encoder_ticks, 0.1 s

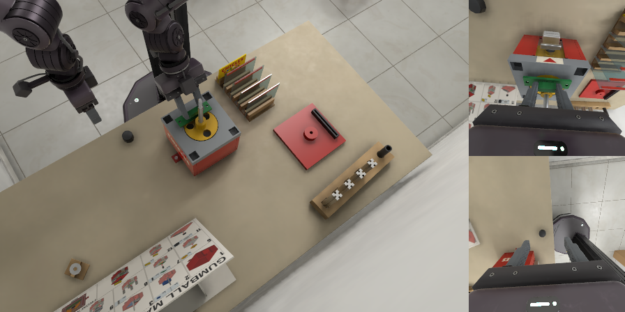R joints 118 54 -122 132 -72 6 50, 357 -205 1001, 0 1 -100, -91 -42 -1, 70. L joints 117 -9 -126 121 -66 -10 59, 375 39 950, 42 20 -89, -42 91 0, 35. Torso joints 789. Base. Camera 816 9 1783, -34 13 -93, 18 98 7
3387,2661,660,3549,1224,2111,2613,70,3379,1941,611,3422,1294,1934,2724,35,789,0,0,2048

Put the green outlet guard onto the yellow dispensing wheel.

3386,2661,659,3549,1225,2110,2613,70,3349,1948,610,3414,1278,1912,2718,0,789,0,0,2048
